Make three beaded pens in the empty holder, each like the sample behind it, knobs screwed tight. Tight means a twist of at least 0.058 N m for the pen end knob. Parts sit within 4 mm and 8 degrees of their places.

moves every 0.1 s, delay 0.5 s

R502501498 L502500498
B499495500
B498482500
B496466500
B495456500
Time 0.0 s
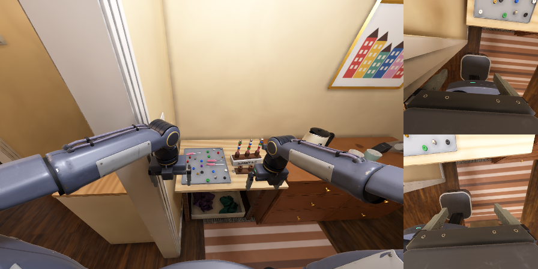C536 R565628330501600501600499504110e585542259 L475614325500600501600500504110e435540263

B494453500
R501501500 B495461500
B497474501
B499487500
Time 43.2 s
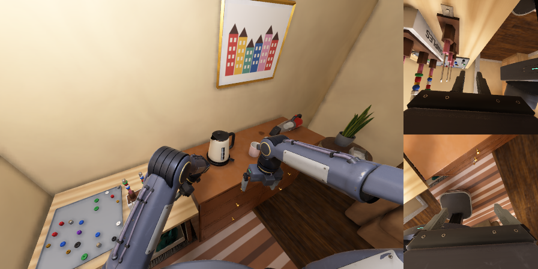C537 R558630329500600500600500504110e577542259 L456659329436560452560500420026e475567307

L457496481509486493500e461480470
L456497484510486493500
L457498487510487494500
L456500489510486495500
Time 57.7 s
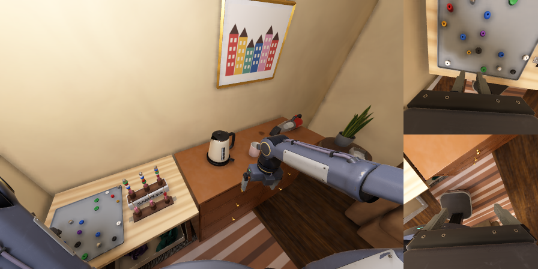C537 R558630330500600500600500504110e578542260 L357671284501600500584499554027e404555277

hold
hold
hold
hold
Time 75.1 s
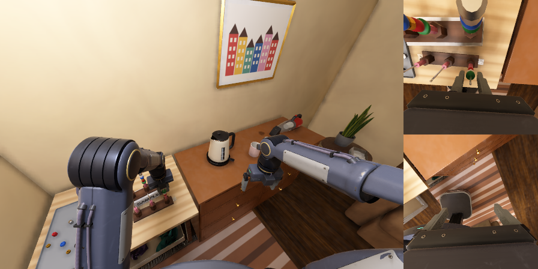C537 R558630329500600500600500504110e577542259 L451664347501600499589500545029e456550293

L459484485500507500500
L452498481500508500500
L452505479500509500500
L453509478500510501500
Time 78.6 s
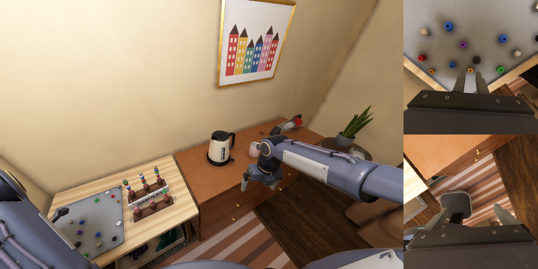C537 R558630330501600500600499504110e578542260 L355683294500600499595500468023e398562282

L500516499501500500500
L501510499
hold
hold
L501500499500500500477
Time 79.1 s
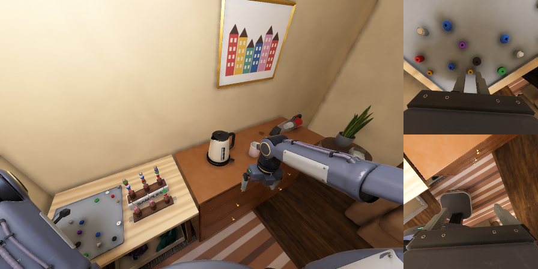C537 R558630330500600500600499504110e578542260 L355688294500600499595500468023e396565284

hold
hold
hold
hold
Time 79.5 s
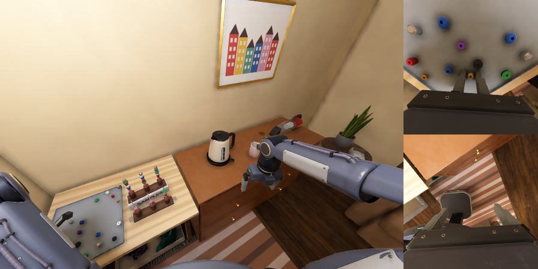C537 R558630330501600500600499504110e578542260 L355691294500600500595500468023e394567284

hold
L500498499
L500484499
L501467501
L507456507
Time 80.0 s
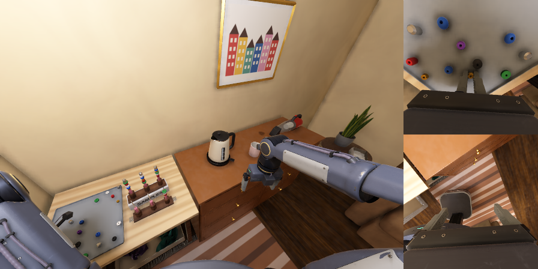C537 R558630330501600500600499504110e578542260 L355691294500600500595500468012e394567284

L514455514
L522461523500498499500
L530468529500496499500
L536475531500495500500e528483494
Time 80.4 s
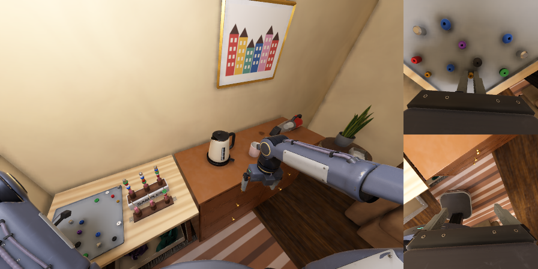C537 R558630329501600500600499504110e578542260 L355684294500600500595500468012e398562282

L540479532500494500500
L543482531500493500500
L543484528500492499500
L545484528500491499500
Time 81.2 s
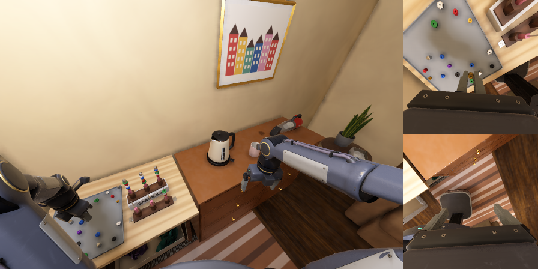C537 R558630330501600500600499504110e578542260 L382657317500600500598500481012e420546274

L549489522500491500500e521496502
L549490522500491500500
L551491521500490499500
L551493520500491499500
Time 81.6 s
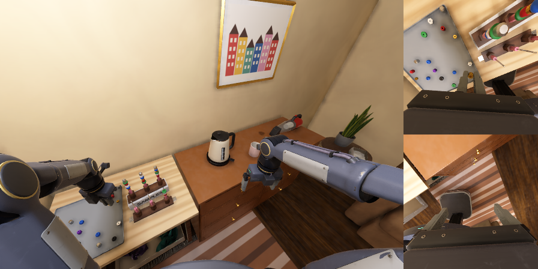C537 R558630329501600500600499504110e578542260 L402651329500600500600500496012e427543274

L552496519501492500500
L551504517501493500500
L547511515500493499500
L533519510500494499500
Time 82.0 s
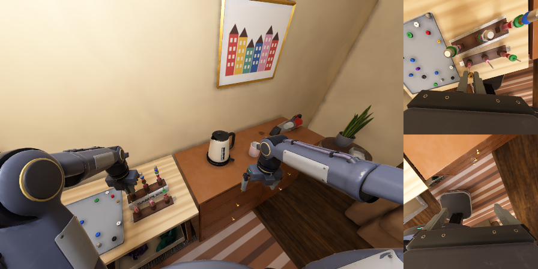C537 R558630329500600500600499504110e577542259 L424646338500600500599500510012e437542276

L518523505
L507517500500498500500
L501506499500499500500
hold
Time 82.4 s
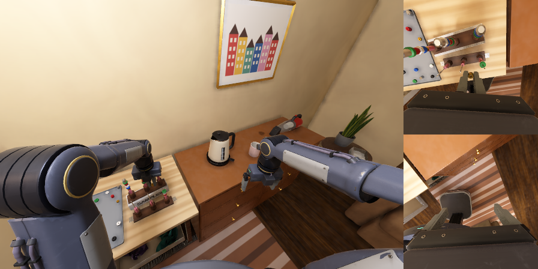C537 R558630329500600501600500504110e577542259 L446647346500600500598500522012e448544282

hold
hold
hold
L499501499
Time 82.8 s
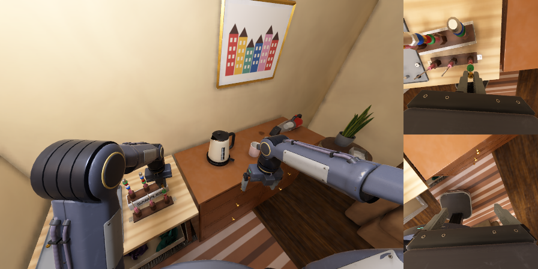C537 R558630329500600500600500504110e577542259 L452653348500600500597500526012e452546287

L498501499
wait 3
L500502499
L500503499501500500500
L500505499
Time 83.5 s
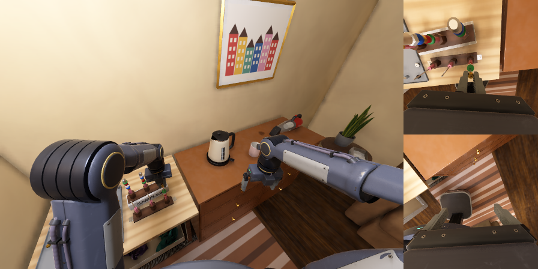C537 R558630329500600500600500504110e577542259 L451653348500600500597500525012e452546287

L500505499
L500505499
L500505499e504501501
L499505499
hold
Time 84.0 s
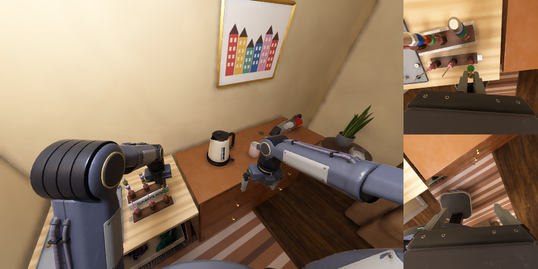C537 R558630329500600500600500504110e577542259 L451654348500600501597500525012e452546287

hold
hold
L500507499
L500514499
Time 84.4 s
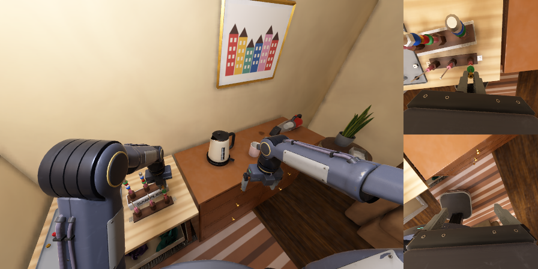C537 R558630329500600500600500504110e577542259 L451656348500600501597500525012e453547288

L500516499
L500513499499500500510
L500507499500501500509
hold
L499501498500500500500
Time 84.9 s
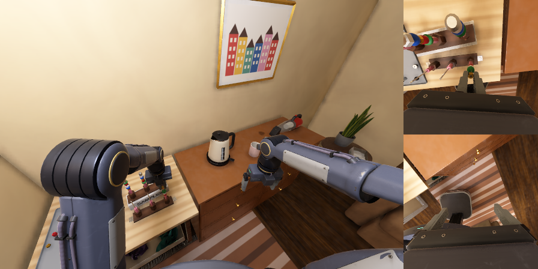C537 R558630329500600501600500504110e577542259 L451658348500600500597500525012e454548290

L499501499
hold
L500498499
L500485499
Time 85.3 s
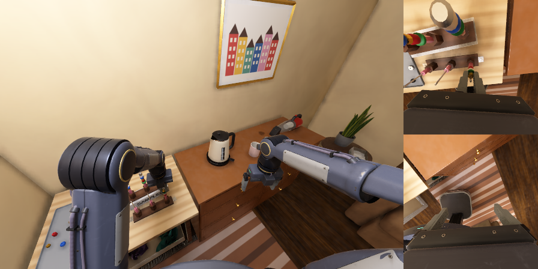C537 R558630329500600500600500504110e577542259 L451662348500600500597500525012e454549292

L498471499500500500507
L491463497500497500500
L481461494500495500500
L467473490500493500500
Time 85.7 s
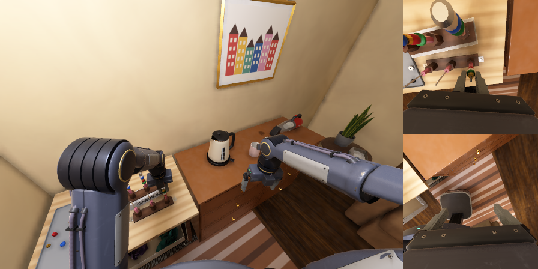C537 R558630329500600500600500504110e577542259 L451662347500600500597500525021e454549292

L456487487500492500500
L452499484500491500500
L452505482500491500500
L453510480500493500500e484499493
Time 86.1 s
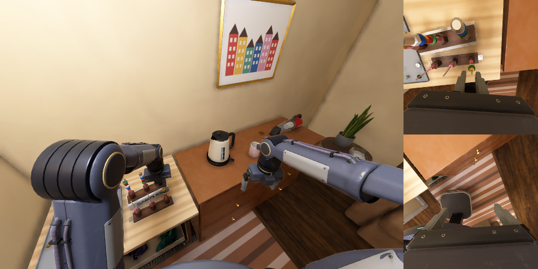C537 R558630329500600500600500504110e577542259 L448648347500600500596500528028e449544282

L455512479500496500500
L456515478
L457517478
L458520476
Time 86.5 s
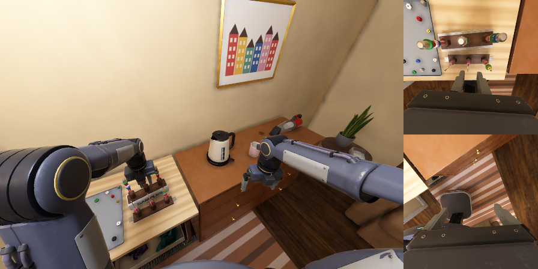C537 R558630329500600500600500504110e577542259 L430643342500600500592500540028e440542277

L460522475
L463524475
L464526474
L466529474
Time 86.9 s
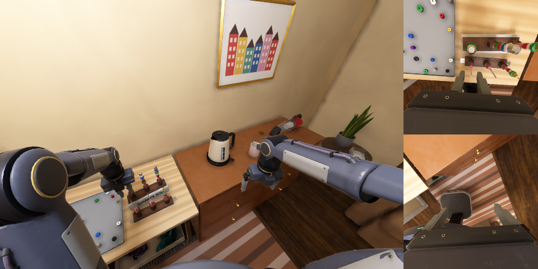C537 R558630329500600500600500504110e577542259 L410649333501600500590499544028e433543276

L470532474
L474537475
L480539479
L488537485
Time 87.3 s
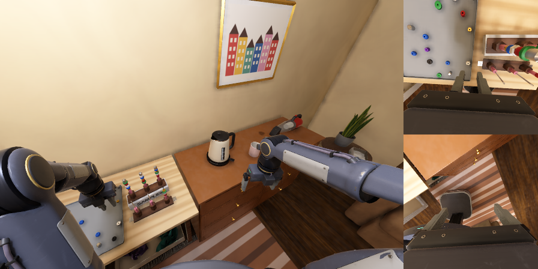C537 R558630329500600500600500504110e577542259 L393659322501600500590499544028e425546279

L495528493
L499515497
L500504499
hold
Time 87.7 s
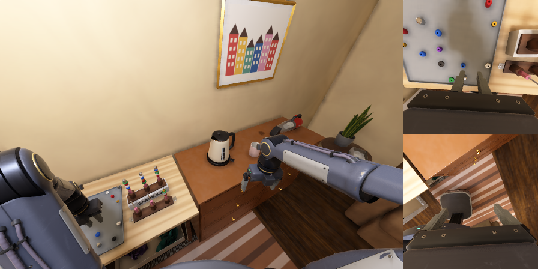C537 R558630330500600501600500504110e578542259 L380673312501600500590499544028e415553286

hold
hold
hold
hold
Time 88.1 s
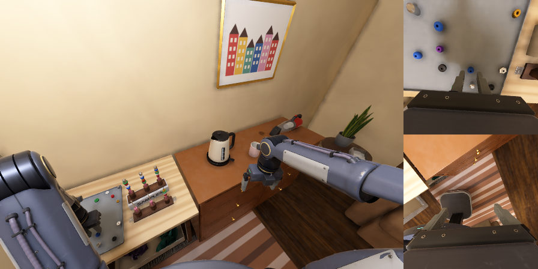C537 R558630329500600500600500504110e578542259 L378683309501600500590500544028e410558290

L501501500
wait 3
L500509499
L500517499
L500519499500499501500
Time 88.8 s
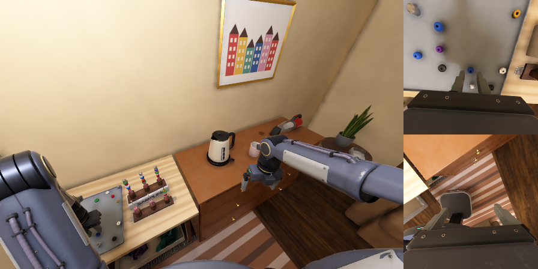C537 R558630329500600500600499504110e578542259 L378683309500600500590500544028e411558290

L500516499
L501510499
hold
hold
L500500499500500500472
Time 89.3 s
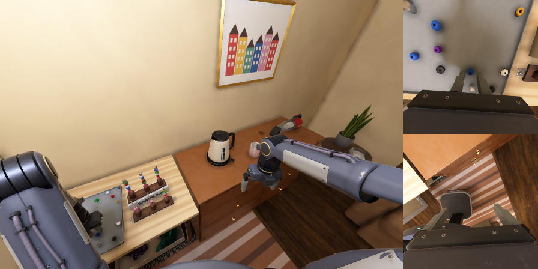C537 R558630329500600500600500504110e578542259 L378688309500600500590500544028e408561293

hold
hold
hold
hold
hold
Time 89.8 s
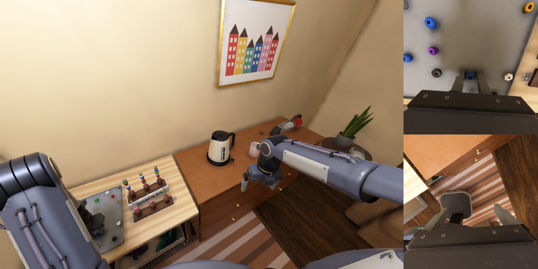C537 R558630329500600500600499504110e578542259 L378691309500600500589500545028e407563294

L500498499
L500484499
L502467500
L506456506
L510453513e531472478
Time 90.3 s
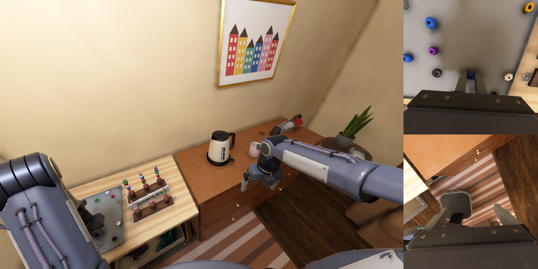C537 R558630329500600500600499504110e578542259 L378691309500600500589500545018e407563294

L517455520e531476480
L525460525
L531466527
L536471528
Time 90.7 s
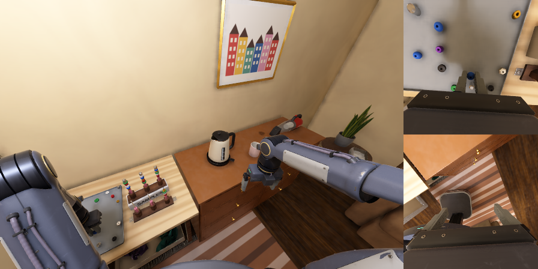C537 R558630329501600500600499504110e578542260 L379678310499600500589500545018e414554288

L541474529
L543478527
L545481525
L547484523
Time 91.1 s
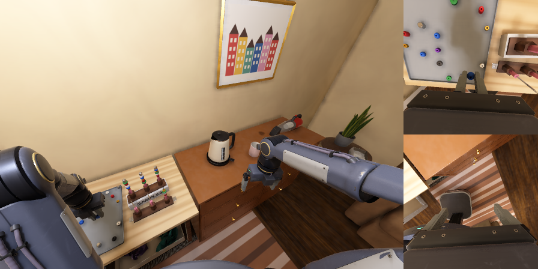C537 R558630330501600500600499504110e578542260 L389660320499600500589501545018e425546280

L548487522
L550489521e523498502
L551493519e525500504
L551498517e524501506
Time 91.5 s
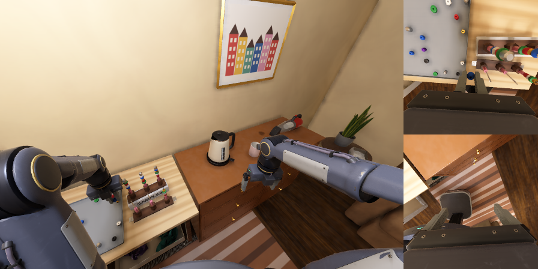C537 R558630329501600500600499504110e578542260 L407649332499600500589501545018e434543277

L551505515e524503509
L548512513e524505512
L536520509e520507514
L519524504e513507512
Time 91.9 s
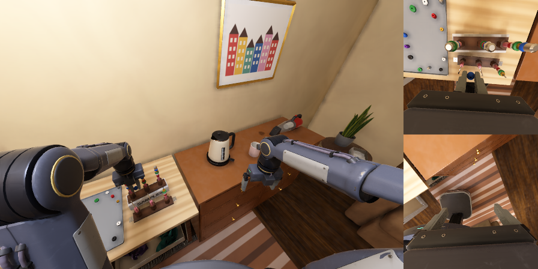C537 R558630329501600500600499504110e577542259 L429644342499600500589501545018e444542279

L507517500
L501506499
hold
hold
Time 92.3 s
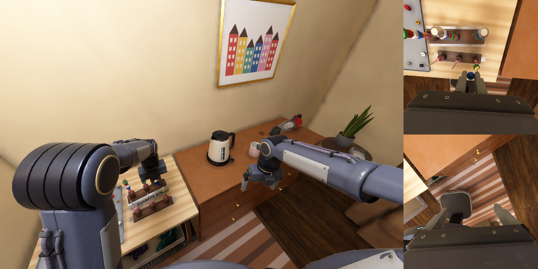C537 R558630329500600501600500504110e577542259 L449649347499600500589501545018e454545284

hold
hold
hold
L499501499
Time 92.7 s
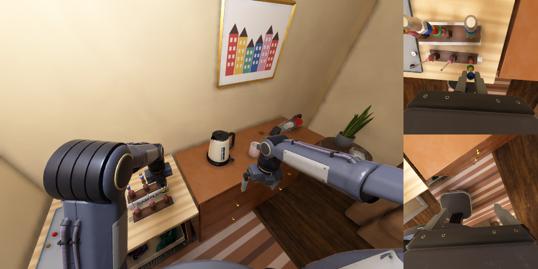C537 R558629329500600500600500504110e577542259 L451653348499600500589501545018e456546287

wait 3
L500502499500501500500
L500503499
L499505499500501499500
L499505499
L500505498
L500505498
L499504499
hold
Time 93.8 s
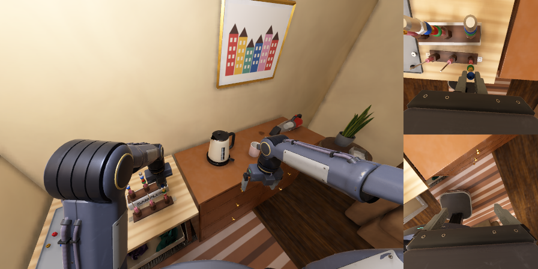C537 R558629329500600500600500504110e577542259 L451653348500600500590501544018e456547287

hold
hold
L500509499501500500500
L500515499501499501510
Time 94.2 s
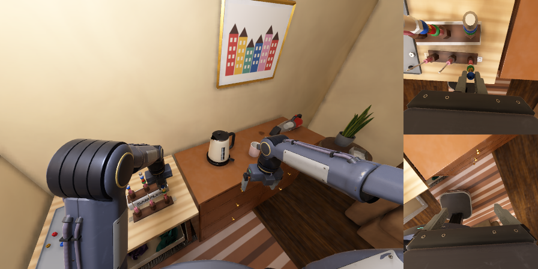C537 R558629329500600500600500504110e577542259 L451655347500600500590500544018e456547288

L500511499500499501508
L500504499
hold
L499498499500500499505
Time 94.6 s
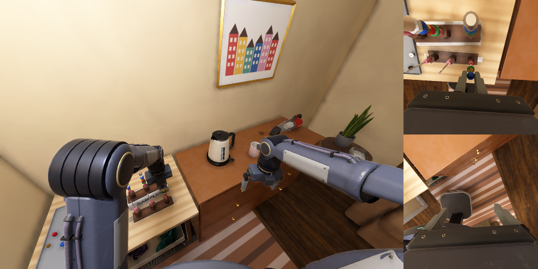C537 R558629329500600500600500504110e577542259 L451656348500600500590500544018e456548289

L499484499
L497469498
L485464493
L470468487
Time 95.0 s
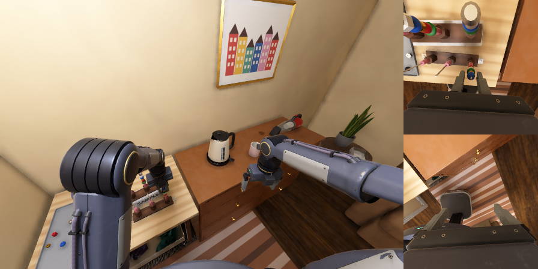C537 R558629329500600500600500504110e577542259 L451660347499600500590501545026e457549290

L459482481
L453495476
L451504473e476494481
L452508472e478496483
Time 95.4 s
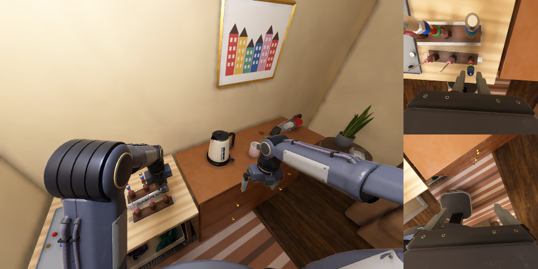C537 R558629329500600500600500504110e577542259 L450650347500600500590500545031e452544283

L455512471500500501500e478498484
L457514470e480499486
L457516468e481499487
L459517468e482500489
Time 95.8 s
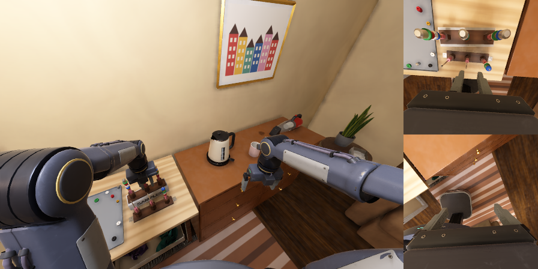C537 R558629329500600500600500504110e577542259 L432643339500600500590500545031e441541274

L459519466e484501492
L462520466
L464522466
L465524466
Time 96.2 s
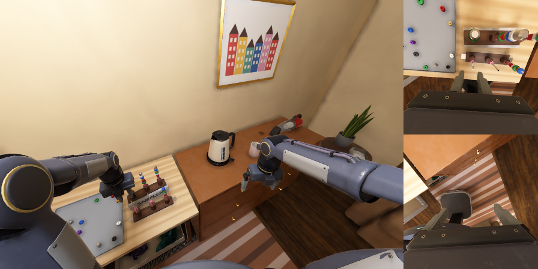C537 R558629330500600500600500504110e577542259 L412648326500600500590500545031e432541269

L467527465
L471529466
L474533468
L478537471
